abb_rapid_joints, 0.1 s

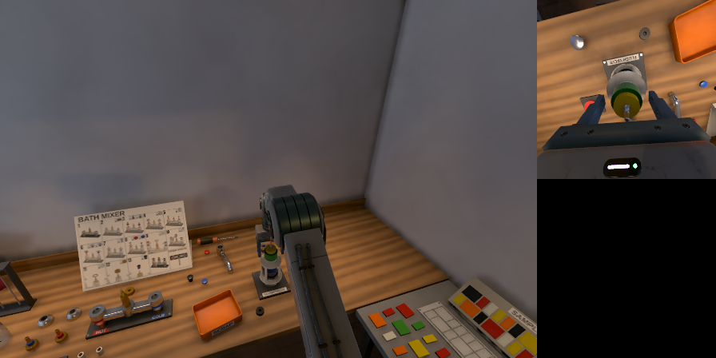R joints -5 51 -7 72 7 57 -4, 694 12 172, 0 1 -100, -2 100 1, 78. Torso joints 595. Base. Camera 14 135 839, 88 -15 -45, -16 -99 0
MoveAbsJ [-4.8,51.4,-6.7,72.1,6.7,56.7,-4.3], vmax, fine, tool0;
g_MoveTo 78.3;
Set_torso [595.5];
Set_base [0.0,0.0,0.0];

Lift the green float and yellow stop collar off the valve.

MoveAbsJ [-4.8,51.4,-6.7,72.3,6.7,56.6,-4.3], vmax, fine, tool0;
g_MoveTo 46.3;
